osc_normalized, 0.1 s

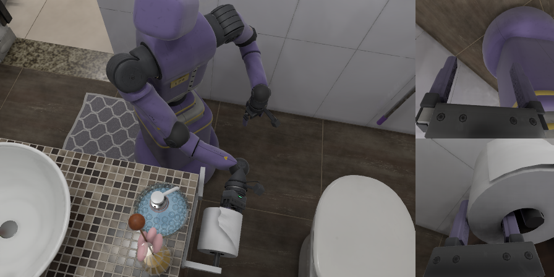R 529 -120 270, 70 -71 -1, -50 -50 71, 35. L 226 236 104, 0 0 -100, 0 -100 0, 68. Camera 632 -315 1228, -34 28 -90, 57 82 4

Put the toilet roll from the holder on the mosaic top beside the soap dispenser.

[-0.001, -0.003, 0.000, 0.009, -0.003, -0.001, 0.14, 0.000, 0.000, 0.000, 0.000, 0.000, 0.000, -1.00]
